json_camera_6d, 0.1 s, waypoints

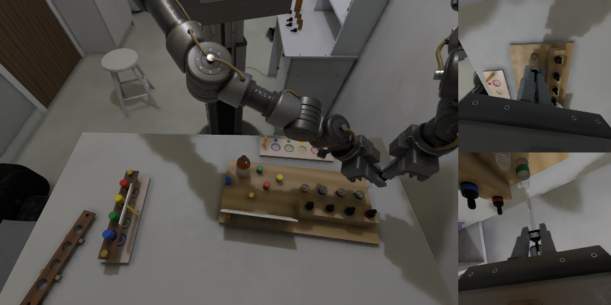R 399 68 565, 79 56 25, 40 -77 49, 20. L 401 51 536, 1 54 84, -39 77 -50, 4. Base. Camera 666, -1 -54 -84
{"right": {"position": [0.399, 0.068, 0.565], "rotation": [-0.475, 0.287, 0.832, 0.395, -0.774, 0.494], "gripper": 0.020}, "left": {"position": [0.401, 0.051, 0.536], "rotation": [0.919, 0.324, -0.225, -0.394, 0.774, -0.495], "gripper": 0.004}, "base": [0.000, 0.000, 0.000]}

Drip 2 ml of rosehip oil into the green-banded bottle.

{"right": {"position": [0.399, 0.068, 0.565], "rotation": [-0.476, 0.286, 0.832, 0.392, -0.778, 0.492], "gripper": 0.000}, "left": {"position": [0.400, 0.050, 0.536], "rotation": [0.917, 0.327, -0.228, -0.398, 0.772, -0.496], "gripper": 0.000}, "base": [0.000, 0.000, -0.001]}
